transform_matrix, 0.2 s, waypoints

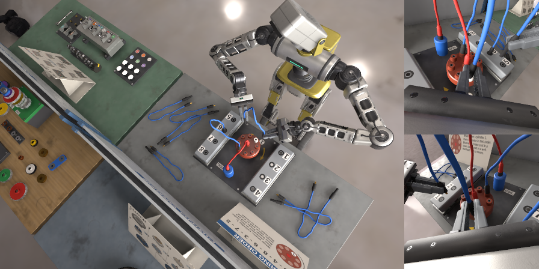R 435 -65 222, 58 65 -49, 74 -67 0, 11. L 436 65 200, 59 -66 -47, -74 -67 0, 10. Base. Camera 879 304 1539, -17 -34 -92, -64 75 -16
right matrix: 0.328 0.743 0.583 0.435 0.367 -0.669 0.646 -0.065 0.870 0.002 -0.492 0.222; gripper: 0.011
left matrix: 0.312 -0.743 0.592 0.436 -0.345 -0.669 -0.658 0.065 0.885 0.001 -0.466 0.200; gripper: 0.010
base: 0.000 0.000 0.000

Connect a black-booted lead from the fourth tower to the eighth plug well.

right matrix: 0.331 0.743 0.581 0.436 0.369 -0.669 0.645 -0.070 0.868 0.001 -0.496 0.221; gripper: 0.000
left matrix: 0.307 -0.746 0.591 0.438 -0.349 -0.666 -0.659 0.065 0.885 -0.004 -0.465 0.201; gripper: 0.000
